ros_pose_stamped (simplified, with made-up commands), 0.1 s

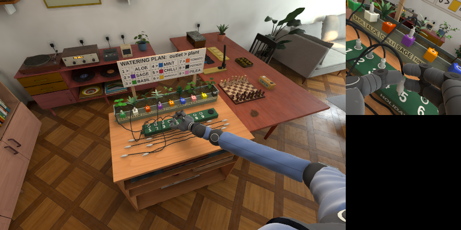R 856 -128 114, 80 46 -39, 59 -74 33, 1, tips 0 -13 159, 15 8 160, -15 12 162. Base. Camera 135 -19 920, 68 -10 -73, -14 -99 0
pose: {position: {x: 0.8562, y: -0.1277, z: 0.1140}, orientation: {x: -0.754, y: -0.357, z: -0.550, w: 0.044}}
gripper: {position: 0.0007}
thumb: {thumb_x: 0.0000, thumb_y: -0.0133, thumb_z: 0.1585}
index: {index_x: 0.0152, index_y: 0.0080, index_z: 0.1600}
middle: {middle_x: -0.0152, middle_y: 0.0118, middle_z: 0.1616}
base: {forward: 0.0000, left: 0.0000, turn_left: 0.000}

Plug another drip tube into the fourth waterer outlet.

pose: {position: {x: 0.8809, y: -0.1073, z: 0.1070}, orientation: {x: -0.733, y: -0.301, z: -0.604, w: 0.081}}
gripper: {position: 0.0000}
thumb: {thumb_x: 0.0000, thumb_y: -0.0100, thumb_z: 0.1569}
index: {index_x: 0.0152, index_y: 0.0058, index_z: 0.1584}
middle: {middle_x: -0.0152, middle_y: 0.0062, middle_z: 0.1590}
